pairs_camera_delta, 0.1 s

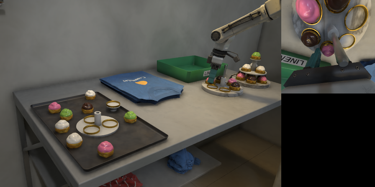R 362 -75 1260, -18 90 39, -30 33 -90, 51. Base. Camera 410, 5 -93 -36

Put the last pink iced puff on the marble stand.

position x=+0 y=-6 z=-2 | base forward=+0 left=+0 turn_left=+0.0
